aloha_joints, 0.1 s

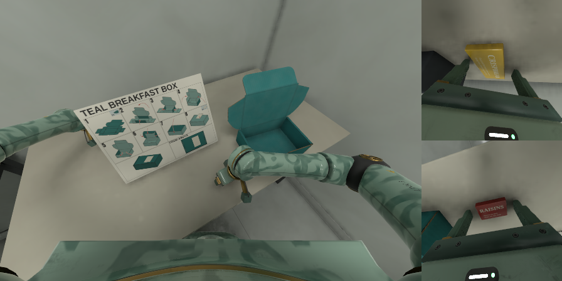R joints 57 31 -86 122 73 -104 94, 358 -68 14, 19 11 -98, -46 89 1, 91. L joints 73 58 -93 62 93 -31 15, 621 500 17, 58 -1 -81, 1 100 0, 94. Torso joints 306. Base. Head 0 54. Camera 152 0 551, 58 0 -81, 0 -100 0
[1.273, 1.014, -1.619, 1.078, 1.623, -0.537, 0.256, 0.86, 0.995, 0.548, -1.496, 2.131, 1.269, -1.824, 1.635, 0.82, 0.306, 0.000, 0.000, 0.000, -0.001, 0.951]

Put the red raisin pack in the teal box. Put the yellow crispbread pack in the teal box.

[1.274, 1.013, -1.620, 1.079, 1.619, -0.536, 0.259, 0.85, 0.993, 0.551, -1.494, 2.129, 1.263, -1.813, 1.626, 0.82, 0.306, 0.000, 0.000, 0.000, 0.000, 0.951]
